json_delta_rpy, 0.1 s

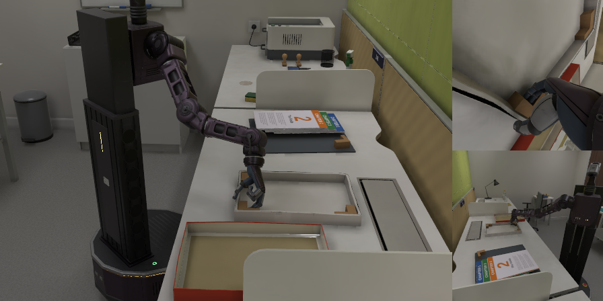R -53 -718 37, -75 11 -65, 31 -80 -50, 44, tips 12 11 104, 20 68 106, 6 68 105, -8 34 55, -18 33 49. Base. Camera -918 -1663 812, 58 69 -42, 76 -65 -1

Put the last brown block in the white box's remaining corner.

{}
